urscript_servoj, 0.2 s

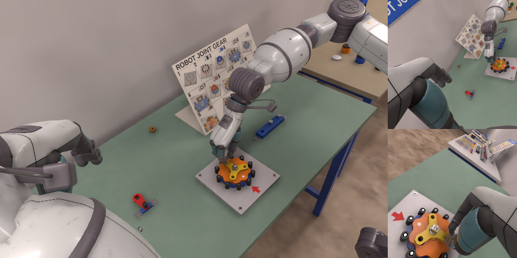R joints 142 30 -102 105 104 -46 -3, 684 109 78, 0 -1 -100, 25 97 -1, 2, tips 22 43 153, 24 73 155, 9 56 79. L joints 150 60 -57 61 104 -115 -35, 670 560 479, 0 0 -100, -61 79 0, 119, tips 21 14 152, 30 -130 154, 6 -130 154. Torso joints 280. Base. Camera 380 644 820, 45 -56 -70, -83 -55 -9
servoj([2.4799, 0.5168, -1.7762, 1.8371, 1.8187, -0.8106, -0.0514]) # right
rq_move(251) # right
set_thumb([0.022, 0.043, 0.153]) # right
set_index([0.024, 0.073, 0.155]) # right
set_middle([0.009, 0.056, 0.079]) # right
servoj([2.6113, 1.0428, -0.9957, 1.0701, 1.8165, -2.0070, -0.6048]) # left
rq_move(0) # left
set_thumb([0.021, 0.014, 0.152]) # left
set_index([0.030, -0.130, 0.154]) # left
set_middle([0.006, -0.130, 0.154]) # left
set_torso([0.280])
set_base([0.000, 0.000, 0.0000])

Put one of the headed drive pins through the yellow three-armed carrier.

servoj([2.4791, 0.5160, -1.7763, 1.8363, 1.8177, -0.8100, -0.0511]) # right
rq_move(255) # right
set_thumb([0.024, 0.055, 0.149]) # right
set_index([0.026, 0.060, 0.151]) # right
set_middle([0.009, 0.056, 0.078]) # right
set_base([0.000, 0.000, 0.0002])
